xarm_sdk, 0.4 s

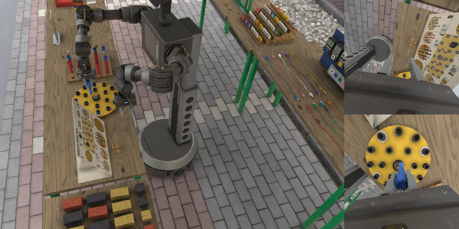R 531 -115 997, 0 -1 -100, 91 -42 0, 26. L 420 319 1123, 0 0 -100, 98 -19 0, 42. Base. Camera 703 1362 2343, -31 -58 -75, -90 43 4
right.set_servo_cartesian([531.4, -115.2, 996.6, 179.8, 0.3, 64.9])
right.set_gripper_position(199)
left.set_servo_cartesian([419.9, 319.2, 1122.8, -179.8, -0.1, 78.9])
left.set_gripper_position(323)
base.move(0.0, 0.0, 0.0)

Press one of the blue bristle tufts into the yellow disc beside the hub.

right.set_servo_cartesian([516.8, -49.4, 966.4, 179.8, 0.1, 64.9])
right.set_gripper_position(98)
left.set_servo_cartesian([420.2, 319.7, 1123.4, -179.9, -0.1, 78.9])
base.move(-0.1, 0.0, 0.0)
